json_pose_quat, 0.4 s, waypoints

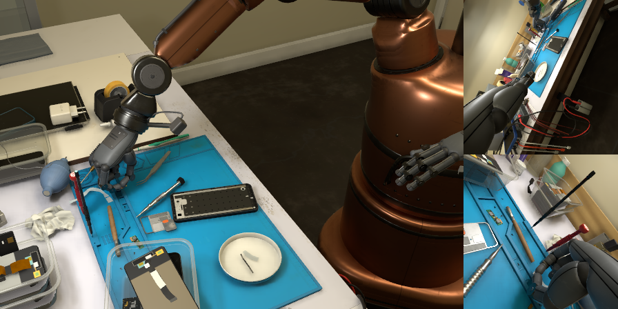R 570 -589 777, 6 5 -100, 88 -48 2, 0, tips 14 33 91, 16 45 92, 5 37 56, -9 35 50. L 486 -44 868, 15 -3 -99, -47 88 -10, 24, tips 46 -87 62, 22 -120 81, 4 -128 85, -15 -121 82. Camera 1158 -187 1399, -75 -24 -62, -31 95 0
{"right": {"position": [0.570, -0.589, 0.777], "rotation": [0.008, -0.860, -0.509, -0.037], "gripper": 0.000, "thumb": [0.014, 0.033, 0.091], "index": [0.016, 0.045, 0.092], "middle": [0.005, 0.037, 0.056], "ring": [-0.009, 0.035, 0.050]}, "left": {"position": [0.486, -0.044, 0.868], "rotation": [0.070, -0.247, 0.966, -0.035], "gripper": 0.024, "thumb": [0.046, -0.087, 0.062], "index": [0.022, -0.120, 0.081], "middle": [0.004, -0.128, 0.085], "ring": [-0.015, -0.121, 0.082]}}

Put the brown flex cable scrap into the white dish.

{"right": {"position": [0.594, -0.445, 0.787], "rotation": [0.003, -0.860, -0.509, -0.037], "thumb": [0.015, 0.036, 0.089], "index": [0.016, 0.042, 0.090]}, "left": {"position": [0.486, -0.043, 0.868], "thumb": [0.047, -0.087, 0.062], "ring": [-0.015, -0.122, 0.082]}}
